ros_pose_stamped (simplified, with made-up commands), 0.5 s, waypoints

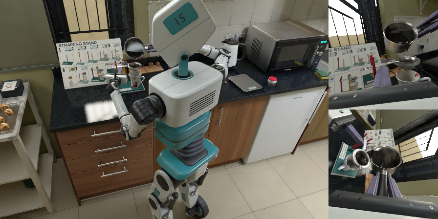R 607 -224 1181, 87 24 -42, 48 -39 78, 26. L 673 -45 1071, 71 -70 0, -70 -71 0, 0. Base. Camera -581 708 1850, 58 -53 -62, -66 -75 3
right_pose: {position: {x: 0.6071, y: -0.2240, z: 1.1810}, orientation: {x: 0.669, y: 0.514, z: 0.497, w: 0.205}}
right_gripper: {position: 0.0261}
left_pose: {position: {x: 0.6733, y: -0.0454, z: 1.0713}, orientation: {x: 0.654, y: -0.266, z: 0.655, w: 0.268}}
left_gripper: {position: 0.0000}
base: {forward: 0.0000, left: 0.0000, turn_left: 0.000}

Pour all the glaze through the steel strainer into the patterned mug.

right_pose: {position: {x: 0.6067, y: -0.2236, z: 1.1823}, orientation: {x: 0.662, y: 0.514, z: 0.505, w: 0.207}}
right_gripper: {position: 0.0010}
left_pose: {position: {x: 0.6728, y: -0.0453, z: 1.0719}, orientation: {x: 0.654, y: -0.266, z: 0.655, w: 0.268}}
left_gripper: {position: 0.0002}
base: {forward: 0.0001, left: 0.0000, turn_left: 0.000}
